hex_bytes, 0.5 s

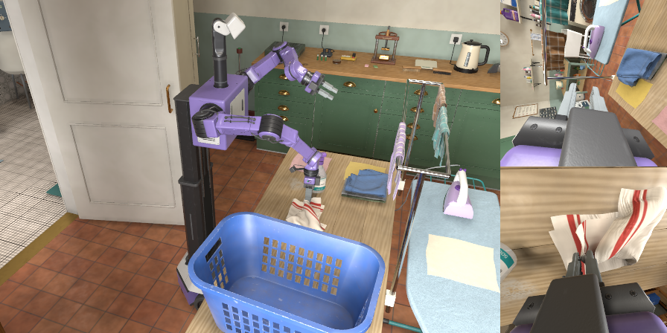R 267 1173 1595, -5 98 -18, -23 -19 -96, 13. L 378 737 1816, 85 43 -31, -40 90 14, 28. Base. Camera 2032, 0 53 85, 100 1 0

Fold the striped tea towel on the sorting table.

8037839297CA7FA816E82800800800800800800B31800800800
